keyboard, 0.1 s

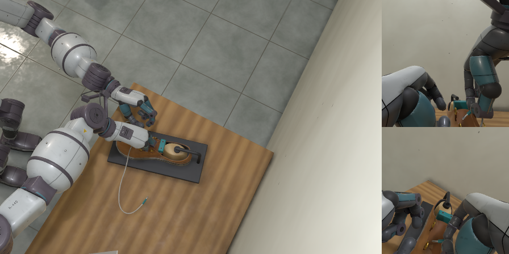R -92 1507 490, 17 98 3, 92 -15 -36, 0, tips 24 47 133, 28 67 135, 9 55 79. L -77 1513 553, 46 55 -70, -77 64 -1, 3, tips 24 -41 134, 26 -75 135, 8 -54 93. Base. Camera 1613, 5 94 34, 100 -5 0

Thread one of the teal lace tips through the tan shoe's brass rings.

R> f2 w1 L> d1 f1 s1
